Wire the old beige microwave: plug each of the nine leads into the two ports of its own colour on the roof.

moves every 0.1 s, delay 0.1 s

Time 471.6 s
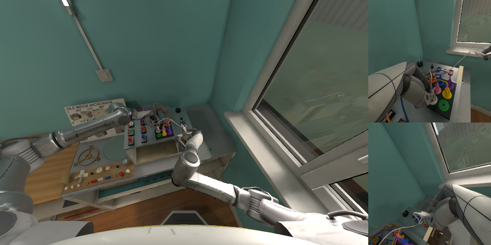C549 R504629348457550575586500550001t517538634i517562635m507548568r489547561e575640266 L459645369543587478450503414000t517461634i517440635m507452568r489454560e370589289 E500549

Rt498507498 L500505497t503470487
Rt498507498 L501505497t503470487
Rt498507498 Lt504470487
R501499500t498507498 Lt504471487
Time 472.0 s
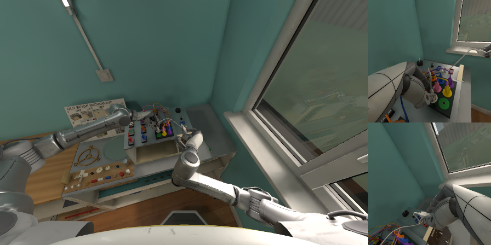C549 R504629349457550575586500550001t517538634i517562635m507548568r489547561e575640266 L459646369543588478450504414000t517461634i518440635m507452568r489454560e371589290 E500549

Rt498507498 Lt503471487
Rt497507498 Lt503471488i505529486m500500499
Rt497507498 Lt502478491i504521490m500500502r500500502
Rt497507498 Lt500495497i501504497m500502504r500501506
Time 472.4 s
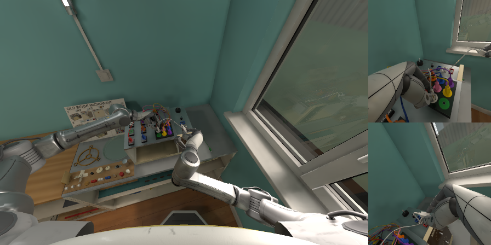C549 R504629349457550575586500550001t516538634i517562635m507548568r489547561e575640266 L459646369543588478450504414000t517461634i518440635m507451568r489454560e371589289 E500549

Rt497508498 Lt499508500i499491500m500502510r500504508
Rt497508498 Lt498510501i499488501m500501506r500503508
Rt497508498 Lt498511501i498488501m500500505r500501506
Rt497507498 Lt499506501i499494500m500500505
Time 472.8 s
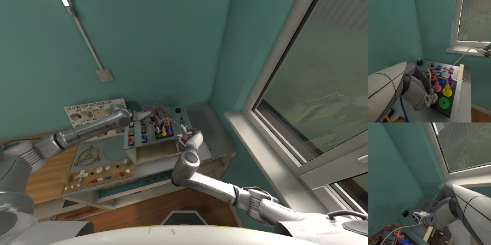C549 R504629349457550575586500550001t516538635i517562635m507548568r489547561e575640266 L459647369543588478450503414011t515469634i517430635m507453577r489457569e371589289 E500549

Rt497507497 Lt500501500i500499500m500499505
Rt497508497 Li500501500m499499505
Rt497508497
Rt497507498 L501498499
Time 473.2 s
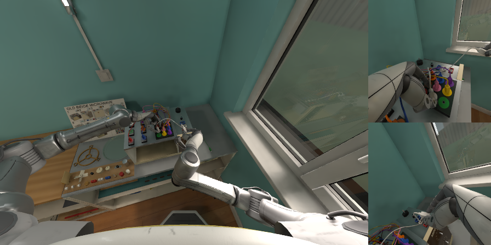C549 R504629349457550575586500550001t517538634i517562635m507548568r489547561e575640266 L459647369543588478450503414015t515471634i517427636m507452582r489457571e371589289 E500549

Rt497507498 L502494499m500500501
Rt497507498 L502490499
Rt497508498 L502489500m500500499
Rt497508498 L502489499
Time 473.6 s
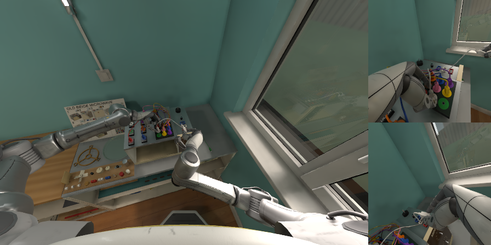C549 R504629349457550575586500550001t516538634i517562635m507548568r489547561e575640266 L459645369543587478450503414015t515471634i517427636m506452583r489457571e370588289 E500549

Rt497508498 L502493499m500500498
Rt497508498 L501497499m500501498
Rt497507498
Rt497508497
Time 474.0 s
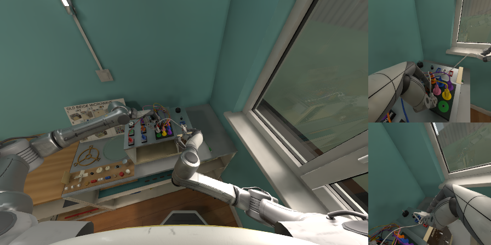C549 R504629349457550575586500550001t516538635i517562635m507548568r489547561e575640266 L459643369543587478450503414015t515471634i517428635m506453581r489457571e370587290 E500549

Rt497508497 Lt500499500i500501500
Rt497508497 Lt501496500i500505500
Rt497507498
Rt497507498 Lt501496500i500505500
